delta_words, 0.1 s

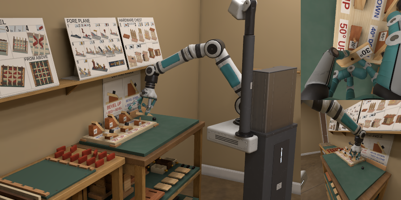R -33 558 2170, -18 96 -22, -29 17 94, 35, tips 0 -19 146, 109 -35 131, 17 23 147, -19 22 145, 20 6 93. Base. Camera 1473, 0 22 98, 100 0 0

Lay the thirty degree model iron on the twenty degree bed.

R left 6 up 1 near 11 ccw 14 tipleft 3 close 15t500507496i502499498m500494498r501494498l500500500 B500500500
